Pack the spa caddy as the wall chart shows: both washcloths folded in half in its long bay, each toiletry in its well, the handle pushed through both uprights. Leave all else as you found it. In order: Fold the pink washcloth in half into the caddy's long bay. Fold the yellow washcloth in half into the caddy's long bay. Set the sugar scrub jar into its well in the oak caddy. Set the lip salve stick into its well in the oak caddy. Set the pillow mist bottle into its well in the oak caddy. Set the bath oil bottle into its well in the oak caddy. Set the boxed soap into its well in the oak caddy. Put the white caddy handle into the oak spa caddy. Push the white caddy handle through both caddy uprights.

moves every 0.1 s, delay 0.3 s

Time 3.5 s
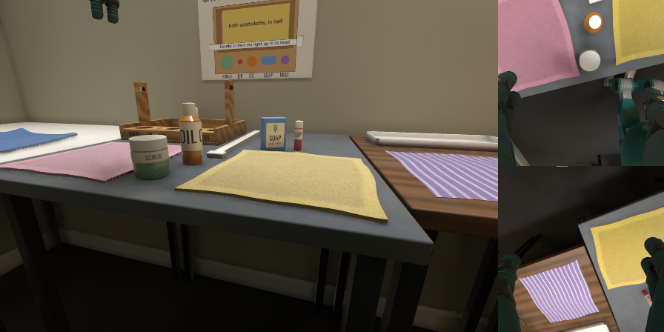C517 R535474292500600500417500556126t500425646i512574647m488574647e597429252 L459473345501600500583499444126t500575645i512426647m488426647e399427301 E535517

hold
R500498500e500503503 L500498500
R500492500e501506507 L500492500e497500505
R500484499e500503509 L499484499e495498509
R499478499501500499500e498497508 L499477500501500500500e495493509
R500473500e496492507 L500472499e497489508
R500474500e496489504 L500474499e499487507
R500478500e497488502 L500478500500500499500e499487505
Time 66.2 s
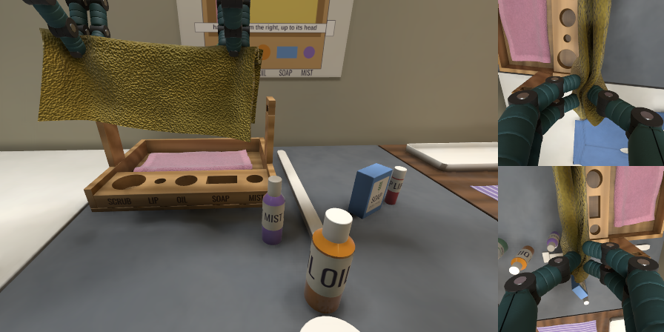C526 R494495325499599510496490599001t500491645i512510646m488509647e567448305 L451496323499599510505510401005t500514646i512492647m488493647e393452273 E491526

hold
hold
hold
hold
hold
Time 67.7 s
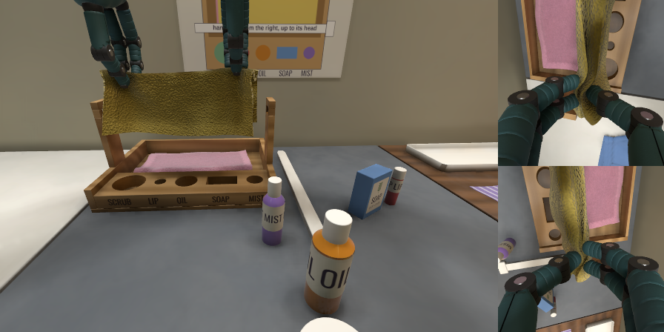C526 R493503351499597526496474597001t500492645i512510646m488510647e561453306 L451509349499597525505525403004t500514645i512492647m488492647e402461280 E491526

R498515543510500500500e484508501 L498515543509500501500
R498514540509500501500 L497515540509500500500
R499513533507499501500 L497515533508500500500
R500515524506499500500 L498515524506500501500
R500520510503500500500 L499519510
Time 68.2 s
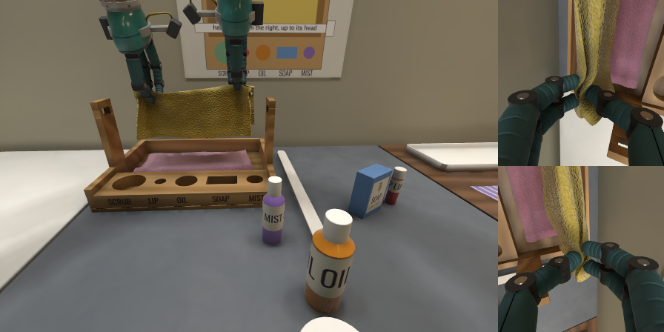C526 R492512375499591542496458591001t500492645i512510646m488510647e553459307 L450518373499591540504540409004t500513645i512492647m488492647e414467285 E491526

R500523496 L500522499500500500500
R501522486498500500500 L500521490498500500500
R502520481497500500500 L500518485497500500500
R501521477496501500500 L500516482496500500500
R500522475494500500500 L499517481495499500500
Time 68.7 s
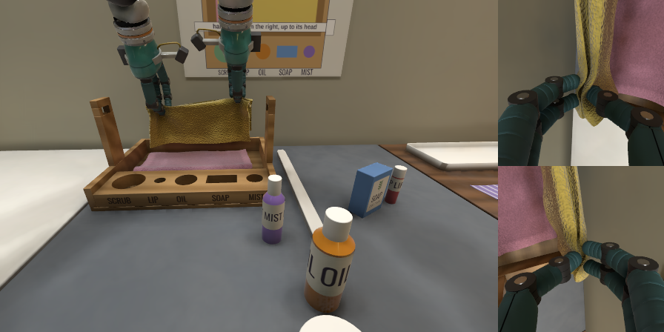C526 R492522381498589546495454588001t500492645i512510646m488510647e552465307 L450528380499589545504545411004t500513645i512491648m488492647e417472286 E491526

R501523476494500500500e507507500 L500518481495500500500
R501524478494500500500e505507499 L501518482494500499500
R501526479494500500500 L500518483494500499500
R500526480494500499500 L500518484494500500500
R500520485495500499500 L500514488495500500500
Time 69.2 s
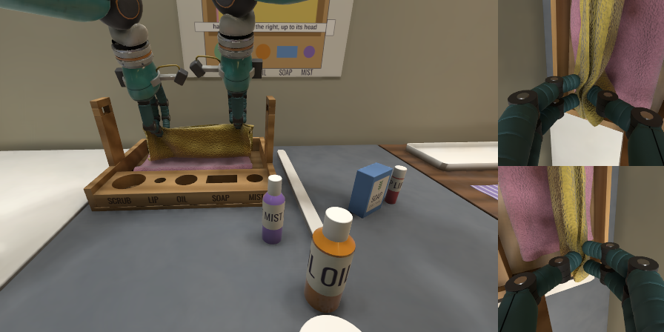C526 R492534368498592538495462592001t500492645i512510646m488510647e557469307 L450538370499593538504538408004t500513645i512491648m488492647e412475284 E491526

R500512490496500500500 L500509492496500500500
R501507495 L500505495
hold
R500500500
hold
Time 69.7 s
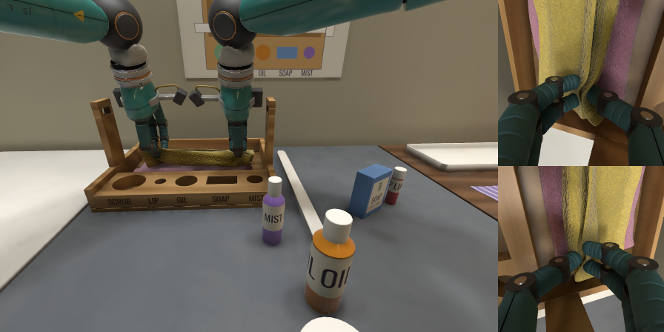C526 R492545360499595530495470595001t500492645i512509646m488510647e557475306 L450546363499596529504529405004t500514645i512492647m488492647e412479283 E491526

L500500500
hold
hold
R500499500
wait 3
Rt500508495i500494497m500492496 Lt500489495i500509496m500509496
R500499500t500497499i500504500m500502499 L500499500t500499498i500498498m500497498
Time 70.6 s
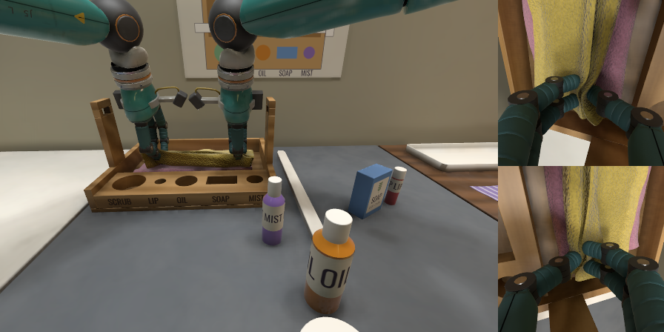C526 R492545360499595530495470595001t500492645i512509646m488509647e557475306 L450546363499596529504529404004t500514645i512492647m488492647e411479283 E491526

R500498500t500484501i500515501m500514500 L500498500t500511500i500485499m500484499
Rt500480501i500518501m500518500 Lt500515500i500481499m500481499
R500499499t500482501i500515501m500516501 L500499500t500516501i500482500m500482500
R500499500t500491500i500508500m500509500 L500499500t500508500i500490500m500490500
R500498501t500497500 L500497501i500497500m500496500
R500495501 L500495501t500499500
R500487501 L500488501t500499500
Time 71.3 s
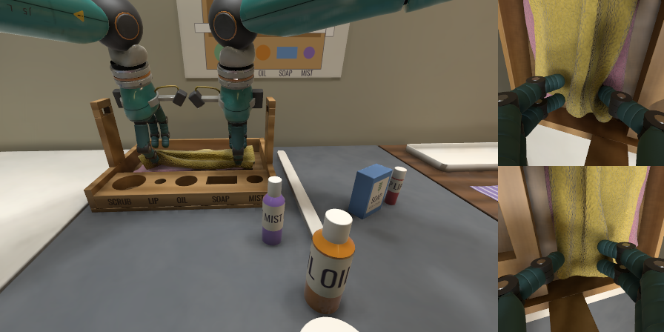C526 R492544360499595530495470595039t500471646i512527647m488527647e558474306 L450545363499596529504529404040t500530646i512472646m488472646e411478283 E491526

R500480501 L500480502
R499477501 L501476502
R499478501 L500478501
R500483501 L499483500
R501489501 L500489500
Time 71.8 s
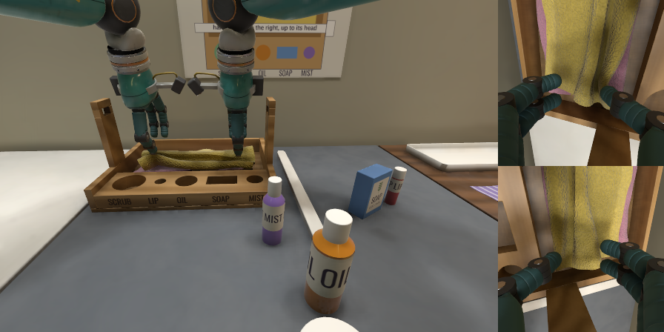C526 R492536360499595530495470595041t500471646i512528647m488528647e558471307 L450537364499596529504529404040t500529645i512472646m488471646e411474284 E491526

hold
L500499500
R499500500
Re499496501
hold
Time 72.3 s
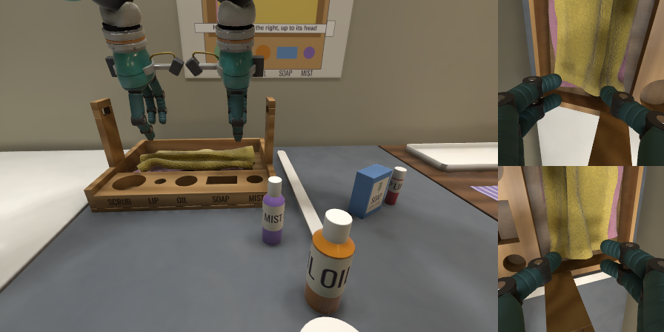C526 R492531361499595530495470595041t500471646i512528647m488528647e559468307 L450532364499596529504529404040t500529645i512472646m488471646e411472284 E491526

hold
hold
hold
R500502499499500500500t500505500i500495500m500495500 L500502499499500499500t500492500i500508500m500507500
R500504499497500500500 L501504497497500499500t500498500i500501500m500501500
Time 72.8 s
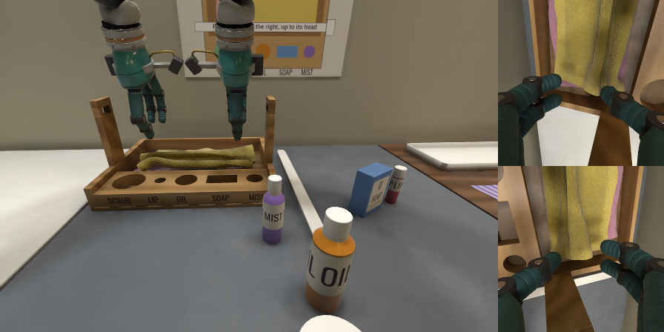C526 R492530361499595530495470595041t500471646i512528647m488528647e558466307 L450531364499596529504529404040t500529645i512472646m488471646e410471284 E491526

R500507498494500500500t500505500i500495500m500495500 L501507495494500500500t500494498i500504499m500504499
R501510497492500499500t500501500i500499500m500499500 L501510492492500500500t500495500i500505500m500504500
R501514496490500499500t500505499i500497499m500497499 L501513489490500499500t500496500i500504500
R500516495488500500500t500502500i500498500m500498500 L501516488488500499500t500497501i500504501m500503501
R500517495488501500500t500505498i500497499m500497499 L501516488488500499500i500503500m500504500
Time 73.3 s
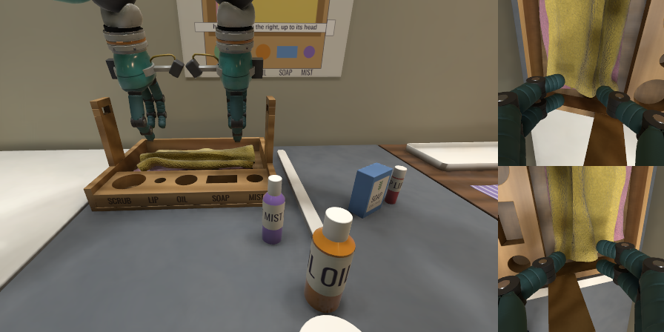C526 R492533360499598522495478597031t500476646i512523647m488523646e556468307 L450534362499598522505522402029t500523644i512477646m488476646e413472285 E491526

R500516496489500500500t500500501i500499500m500499500 L501516490489500499500i500501500m500501500
R500515497492500499500t500503500i500498500m500498500 L501515493492500500500t500494498i500505499m500504499
R501514498495500499500t500506498i500496499m500496499 L501514496495500500500t500499500i500501500m500502500
R501512500t500499500i500500501m500500501 L500512499t500497499i500502499
R500511501 L499511501t500502501i500499501
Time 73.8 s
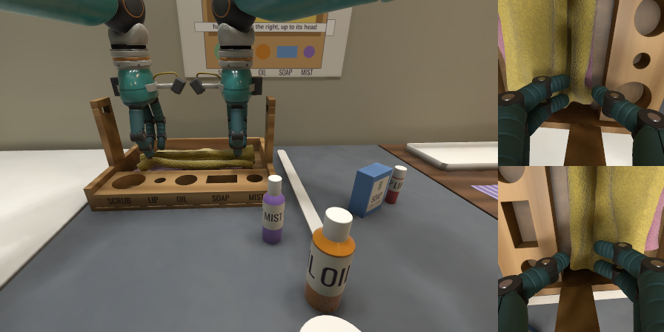C526 R492542357500600502495498600025t500479645i512521646m488521646e548474306 L451543356501600502505502400021t500519645i512481646m488480646e420476286 E491526

R500508502i500502501m500502501 L500508501
R500506501 L500506501i500499501
L500503501
R500502500
hold
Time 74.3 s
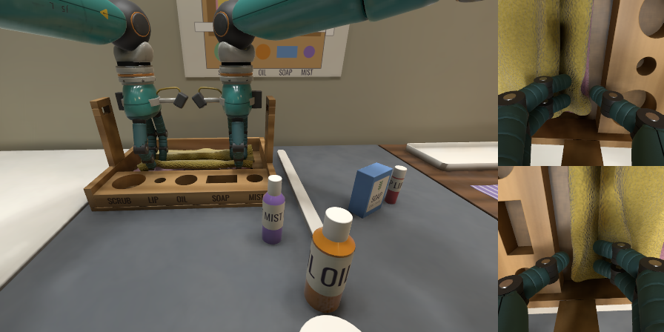C526 R493547357500600500495500600025t500479645i512521647m488521647e546477305 L451548356501600500505500400020t500519645i512482647m488482646e422479287 E491526

hold
Rt500504500i500496500m500496500 L500501501t500496500i500505499m500503500
R500501501500501501500i500495500m500495500 L500501502500501501500t500495500i500506499m500504500
R500501502t500504500i500495500m500495500 L500501502t500495500i500505500
R500502502t500504500i500495500m500495500 L500501502t500495500i500504500m500504500
Rt500504500i500495500m500495500 L501502502t500495500i500504500m500504500
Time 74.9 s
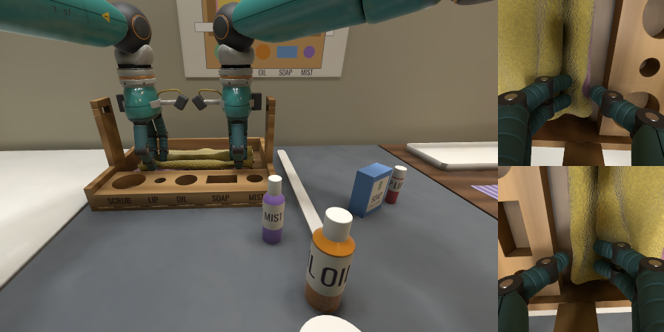C526 R492548357500600500496500600021t500481645i512518647m488518647e546478305 L451549356500600500504500400014t500516645i512485646m488484646e423479287 E491526

R500502501t500504500i500495500m500495500 L500502502t500495500i500505500
R500502501t500504500i500496500m500494500 L500502502t500495500i500504500m500504500
R500502501t500504500i500496500m500494499 L500501502t500495500i500504500m500504500
R500501501t500504501i500496501m500494500 Lt500495500i500505500
Rt500505500m500494500 L500501501t500494500i500505500m500504501
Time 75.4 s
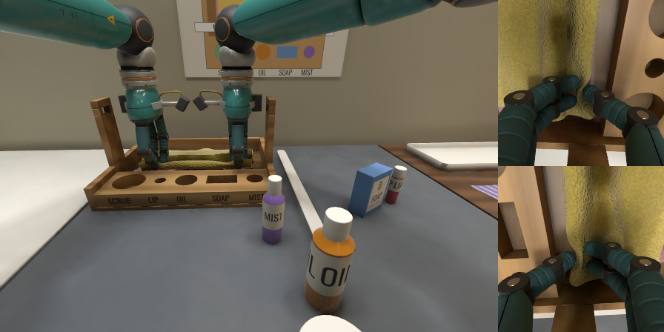C526 R492549358499600500496500600007t500487645i512510646m488512647e545478305 L451549357500600500504500400002t500509646i512491647m488489646e426479287 E491526

R500500501t500506500i500496501m500494500 L500501501t500498499i500506499m500505500
Rt500505499i500494500m500492499 Li500508499m500506500
Rt500502498i500493499m500492498 Lm500507499
Rt500507497i500495498m500494497 Lm500507499
Rt500513495i500492496m500490495 Lt500492497i500505497m500504498
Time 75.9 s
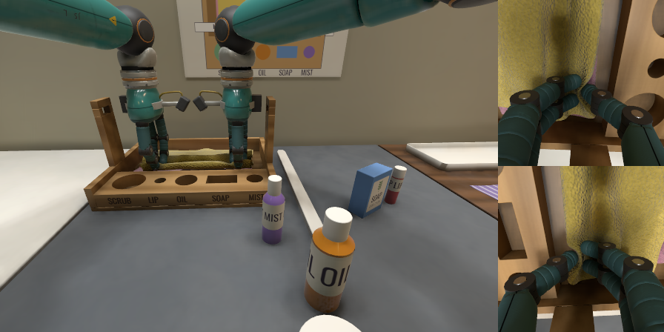C526 R492549358499600500496500600002t500488647i512507648m488508649e544478305 L451549358500600500504500400000t500510647i512493648m488492648e426479288 E491526

Rt500518493i500490495m500488494 Lt500486494i500509495m500507496
Rt500519492i500488494m500486494 Lt500482492i500512494m500511495
Lt500482491i500514493m500512494
R500499500500499499500 L500499500i500514494
R500497500 L500497500500499500500
R500494501 L500493500
R501490501501500500500 L500489501501500500500
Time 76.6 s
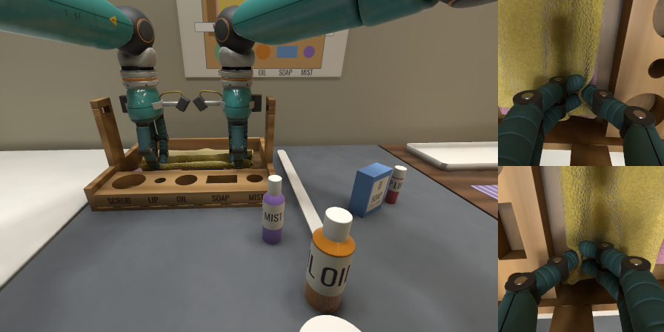C526 R492548358500600500496500600000t500489647i512506647m488507648e544478305 L451549358500600500504500400000t500510647i512495648m488494647e426479288 E491526

R501486502502500500500 L499486502502500500500
R500484503503500500500 L499485503503500500500
R499486503 L499487504
R500491502501500500500 L499491503501500500500
R501496502 L500495502
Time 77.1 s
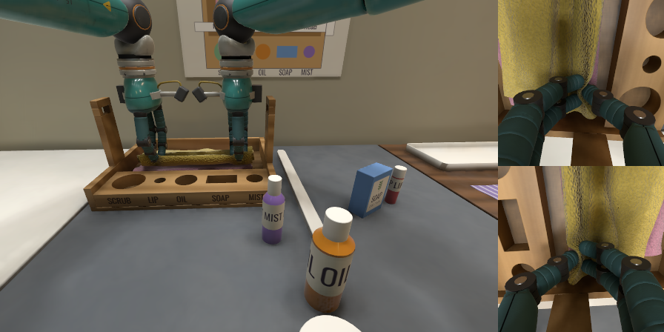C526 R493542359500600503495497600000t500489647i512506647m488507648e546475306 L451543358500600503505503400000t500510647i512495648m488494647e423476287 E491526

hold
hold
hold
R500495500501500500500 L500496500501500500500
R500489501e503490501 L500490501
R500480503501500500500e502485500 L499480502501500500500
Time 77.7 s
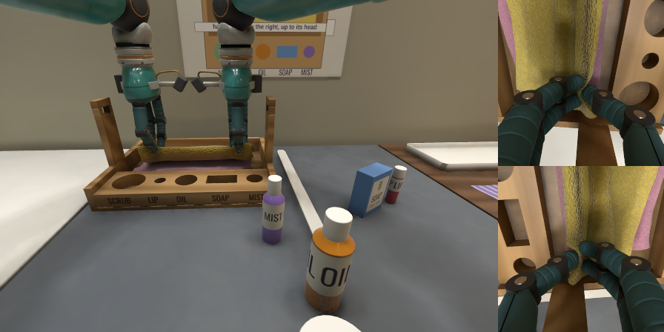C526 R493540360500600504495496600000t500489647i512506647m488507648e546473306 L450540359500600504505504400000t500509647i512495648m488494647e423474288 E491526

R499472503502500501500 L500472501502500500500
R500467499 L500466499
R501466495500500500500 L500466494500500500500t500483492
R501466490498500500500 L500466489498500500500
R501468485497500500500 L500468485497500500500
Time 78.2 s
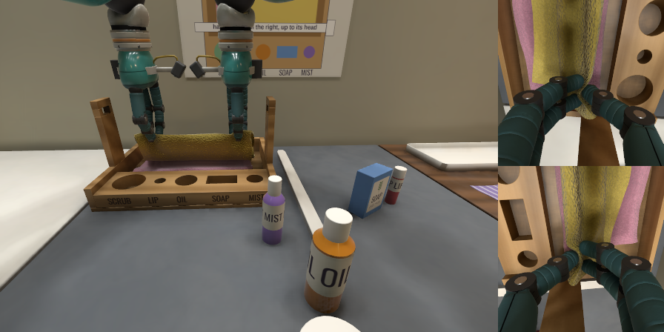C526 R492530361499600507495493600000t500489647i512506647m488507648e549466307 L450531360500600507505507400000t500509647i512495648m488494647e420469287 E491526

R501471483497500500500 L501471483497500500500
R501474483496500500500 L501475483496500499500
R501482487 L501482487
R500489492498500499500 L500488492498500500500
R500495496 L500495496
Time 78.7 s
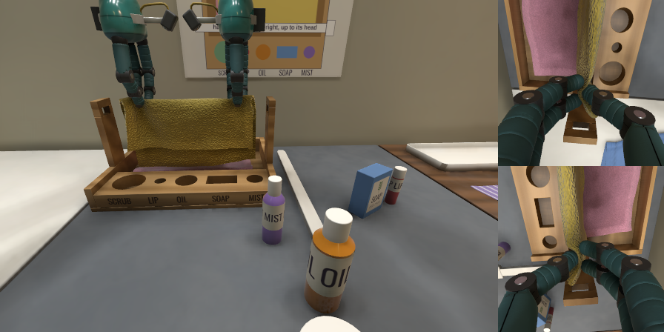C526 R493513354499600503495497600000t500489647i512506647m488507648e553459307 L451514353500600503505503400000t500509647i512495648m488494647e414460285 E491526

R500498499499500500500
hold
hold
hold
hold
